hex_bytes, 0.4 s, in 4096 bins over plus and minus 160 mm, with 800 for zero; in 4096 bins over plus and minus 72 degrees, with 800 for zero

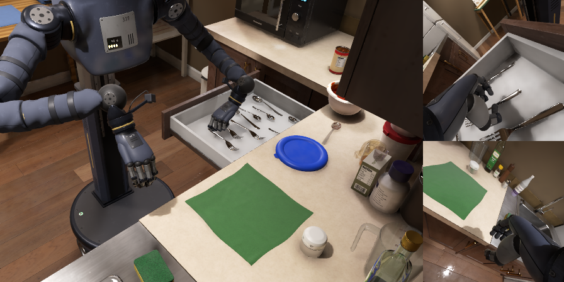R -134 718 719, 0 100 0, 66 0 -76, 34, tips 15 22 125, 21 71 126, 4 71 125, -12 72 122, -27 74 109. L 98 944 1232, 0 100 0, 79 0 62, 11, tips 17 -28 106, 18 -66 108, 6 -43 74, -10 -40 66, -22 -39 60. Base. Camera 1741, 4 63 77, 100 -7 0

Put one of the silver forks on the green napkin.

800800800800800800A6280080080080080080080080080080080080080080080080B7F89A1800800819E12800800800800800800800800800800800800800800800800800800
